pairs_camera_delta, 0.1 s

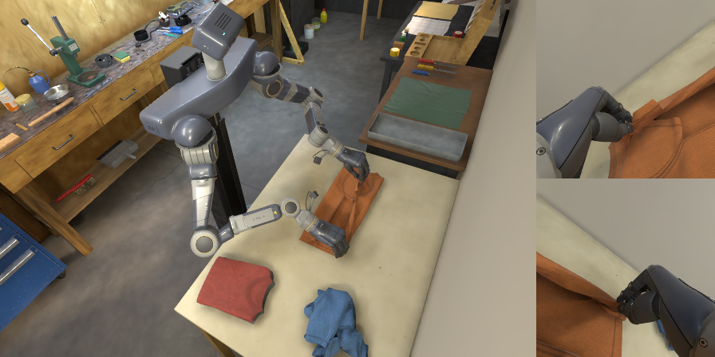R 256 242 1122, 45 74 50, 73 2 -68, 0, tips 13 38 124, 22 49 125, 4 51 125, -12 47 121, -28 49 109. L 366 -1 1278, 45 73 51, -73 -2 68, 0, tips 14 -41 125, 21 -52 126, 3 -51 125, -13 -47 122, -28 -48 109. Base. Camera 1859, -10 -66 -75

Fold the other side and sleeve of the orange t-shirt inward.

R: position x=-1 y=+2 z=+3 rotation rx=-0.9 ry=+1.4 rz=-1.1 thumb thumb_x=+8 thumb_y=+40 thumb_z=-22 index index_x=-3 index_y=-23 index_z=-12 middle middle_x=+1 middle_y=-11 middle_z=-6 ring ring_x=+0 ring_y=+0 ring_z=+0 little little_x=+0 little_y=+0 little_z=+0 | L: position x=-6 y=+5 z=+13 rotation rx=-0.8 ry=+1.0 rz=-0.8 thumb thumb_x=+8 thumb_y=-41 thumb_z=-24 index index_x=-3 index_y=+25 index_z=-12 middle middle_x=+2 middle_y=+11 middle_z=-6 ring ring_x=+0 ring_y=-1 ring_z=+0 little little_x=+0 little_y=-1 little_z=+0 | base forward=+0 left=+0 turn_left=+0.0
